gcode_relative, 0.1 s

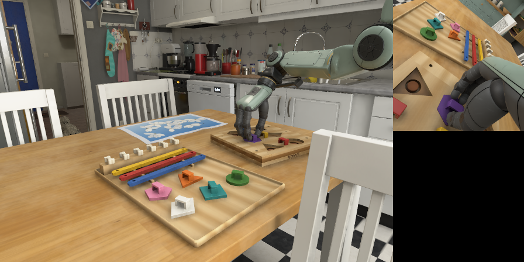R 508 -239 55, 2 1 -100, 63 78 2, 25, tips 19 33 148, 31 77 150, 9 78 150, -13 50 71. Camera 376 633 321, 34 -90 -28, -94 -35 -2

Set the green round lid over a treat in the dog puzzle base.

G91 G1 X0.0 Y-0.1 Z1.9 A0.0 B0.0 C0.0 S25.5
M100 (ring) 0.1 0.7 1.7
